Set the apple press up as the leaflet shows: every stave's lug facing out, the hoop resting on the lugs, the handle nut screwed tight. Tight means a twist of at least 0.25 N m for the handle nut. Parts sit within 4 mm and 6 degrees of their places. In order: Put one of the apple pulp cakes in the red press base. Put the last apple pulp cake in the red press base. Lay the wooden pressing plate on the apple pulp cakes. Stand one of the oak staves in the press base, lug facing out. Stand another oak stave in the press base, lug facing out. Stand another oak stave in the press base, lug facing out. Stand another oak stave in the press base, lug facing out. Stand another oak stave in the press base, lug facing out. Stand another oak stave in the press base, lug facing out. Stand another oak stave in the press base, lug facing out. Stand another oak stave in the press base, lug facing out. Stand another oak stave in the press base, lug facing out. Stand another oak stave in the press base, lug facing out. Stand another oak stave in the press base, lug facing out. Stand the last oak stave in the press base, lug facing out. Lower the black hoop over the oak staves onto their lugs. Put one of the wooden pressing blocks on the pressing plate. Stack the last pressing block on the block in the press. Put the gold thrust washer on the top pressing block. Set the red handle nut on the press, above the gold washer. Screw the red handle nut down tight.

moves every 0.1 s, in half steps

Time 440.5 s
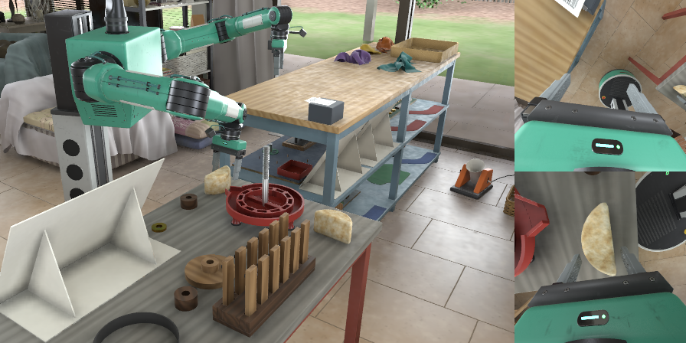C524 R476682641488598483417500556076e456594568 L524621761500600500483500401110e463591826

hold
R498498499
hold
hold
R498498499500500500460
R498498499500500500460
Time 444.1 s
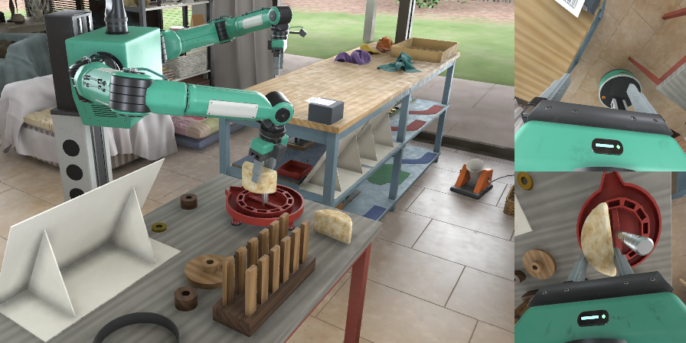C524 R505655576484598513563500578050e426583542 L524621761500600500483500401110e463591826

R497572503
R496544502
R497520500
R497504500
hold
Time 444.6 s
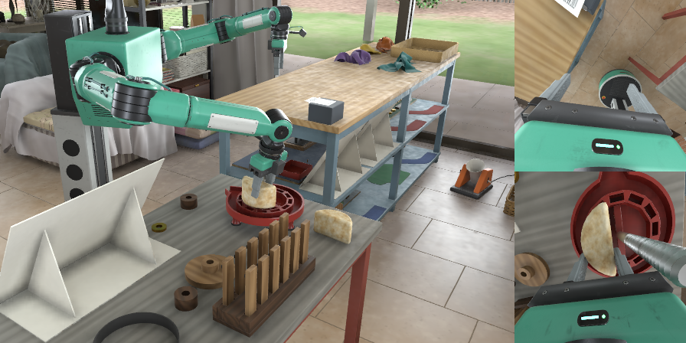C524 R505664576484598513563500578050e427589542 L524621761500600500483500401110e463591826

R499498502
hold
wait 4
R497494503
hold
hold
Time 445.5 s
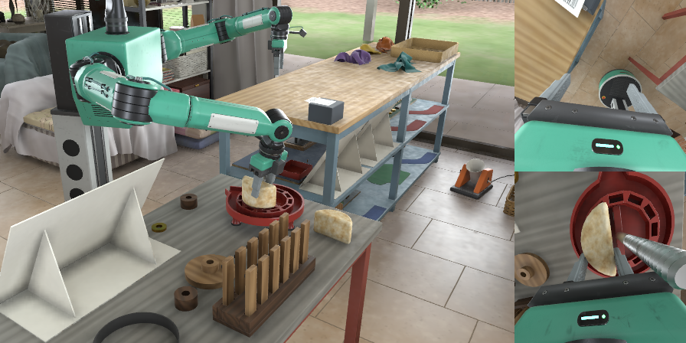C524 R505664577484598513563500578050e427589542 L524621761500600500483500401110e463591826

hold
R502496507502498501500
R505496512
R507496516
R507496514500498500500
R504496508
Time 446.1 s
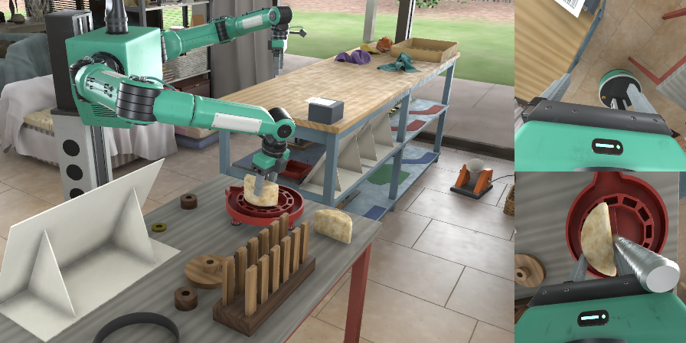C524 R507664580483598513562500579050e430589544 L524621761500600500483500401110e463591826

R499498504
R497502503
R497506500
R497512500
R497518500
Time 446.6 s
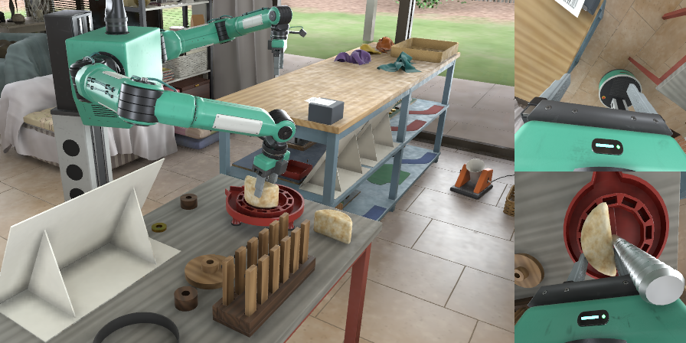C524 R507666580483598513561500579050e430590544 L524621761500600500483500401110e463591826

R497520500e511506506
R498518499e511506506
R497510500e509506505
Re503502503
hold
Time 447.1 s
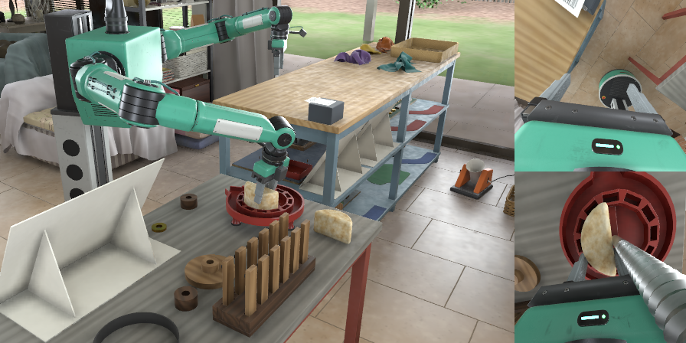C524 R507671580483598513561500579050e431591545 L524621761500600500483500401110e463590826

hold
R499500502500500500510
hold
hold
hold
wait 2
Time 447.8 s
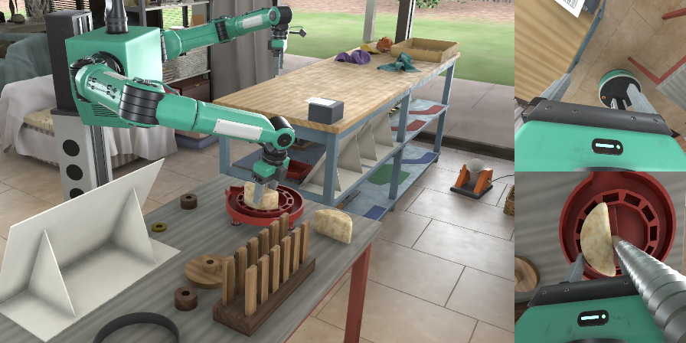C524 R507671580483598513561500579060e431591545 L524621761500600500483500401110e463591826

R498498499
hold
R498492499
R497472500
R497446500
R500418500498500496500
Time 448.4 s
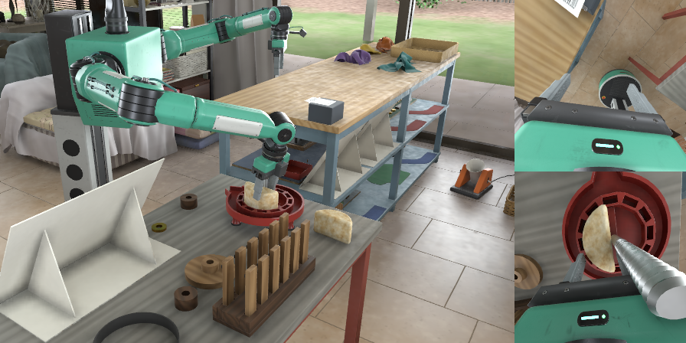C524 R507666580483598513561500579060e430589544 L524621761500600500483500401110e463591826

R500400500497500495500
R498390496495500493500e487452500
R497390495494500492500
R492390488494500492500
R482396478492500494500
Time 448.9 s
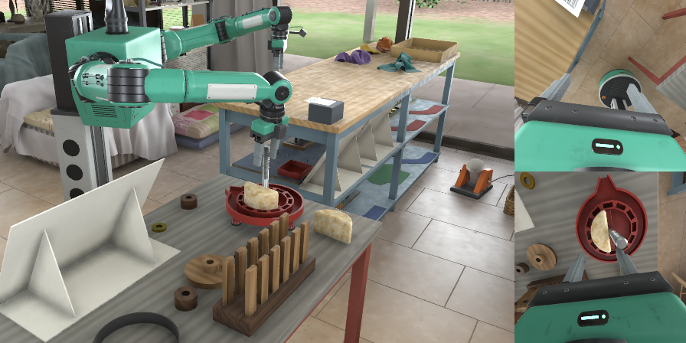C524 R507638579490599509561499579060e424578543 L524621761500600500483500401110e463591826

R468408461494500492500
R454428446494500492500
R439456429495500493500e427496469
R434482420495500493500e423508468
R434490423495500493500e423516471
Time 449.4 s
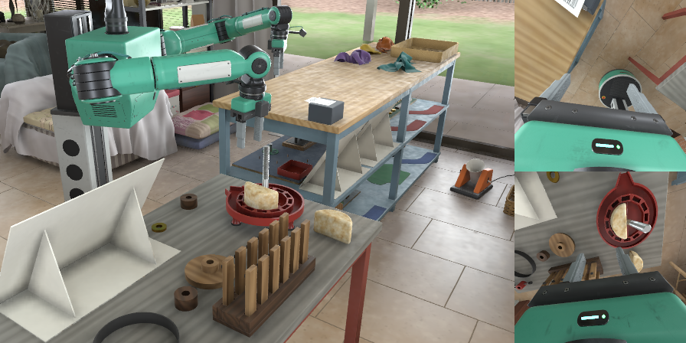C524 R495622563497600503561499579060e407575535 L524621761500600500483500401110e463591826

R441488430494500495500
R463488460495500496500
R487494487
hold
hold
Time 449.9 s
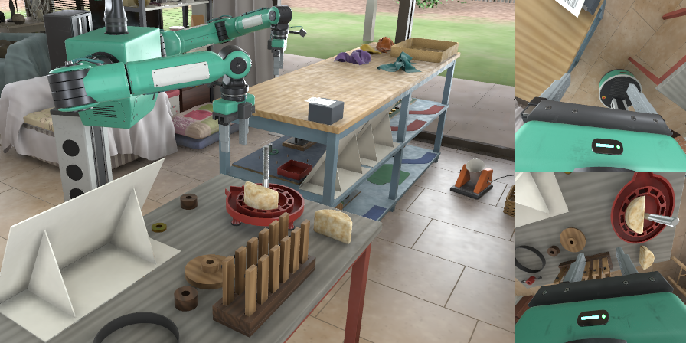C524 R487621554500600500561500579060e397578532 L524621761500600500483500401110e463591826

hold
hold
B501497498
B505489493
B510477485
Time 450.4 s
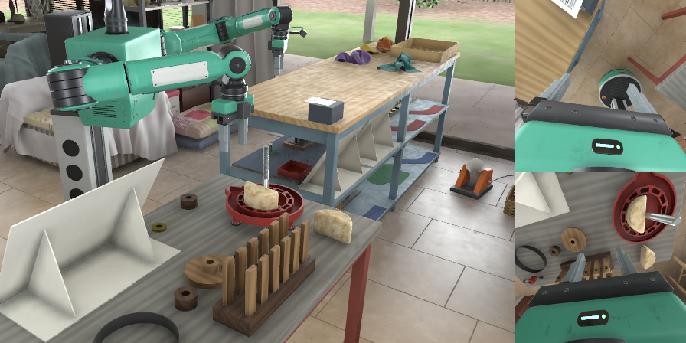C524 R486620552500600500562500578060e396578530 L525621758500600500482500402110e465591824

L499498492500500500500 B515465477
B518455470
B521447465
B523442461
B525439459
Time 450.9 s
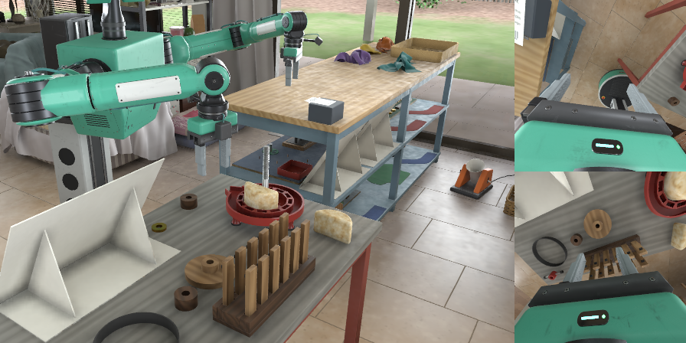C524 R476621518500600500569500572060e382578502 L535621720500600500472500404110e483591787

B524440459
B523443461
B520449465
B517457471
B513468478
